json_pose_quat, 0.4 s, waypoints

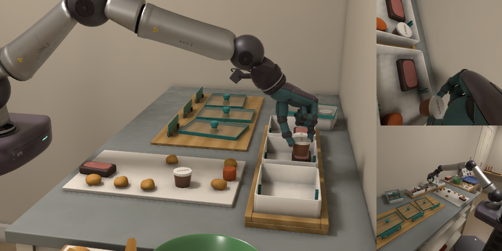R 805 79 953, 24 -24 -94, 76 65 3, 23, tips 15 20 124, 14 72 125, 7 44 65, -10 42 58, -22 41 53. Base. Camera 800 -1045 1322, -21 93 -30, 97 22 0
{"arm": {"position": [0.805, 0.079, 0.953], "rotation": [0.161, 0.416, 0.893, -0.061], "gripper": 0.023, "thumb": [0.015, 0.020, 0.124], "index": [0.014, 0.072, 0.125], "middle": [0.007, 0.044, 0.065], "ring": [-0.010, 0.042, 0.058], "little": [-0.022, 0.041, 0.053]}, "base": [0.000, 0.000, 0.000]}

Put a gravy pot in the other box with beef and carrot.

{"arm": {"position": [0.810, 0.079, 0.928], "rotation": [0.163, 0.425, 0.888, -0.059], "gripper": 0.008, "thumb": [0.015, 0.026, 0.123], "index": [0.015, 0.066, 0.124], "ring": [-0.010, 0.043, 0.058]}}
